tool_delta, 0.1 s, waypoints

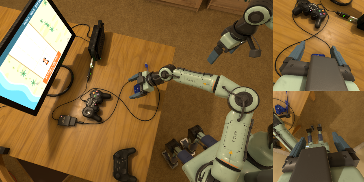R 352 575 385, 0 100 0, 87 0 50, 94. L -7 818 336, -71 70 -5, -7 0 100, 89. Camera 893, 2 93 36, 100 -2 0

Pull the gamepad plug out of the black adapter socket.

R500500500 L556470532498495502485
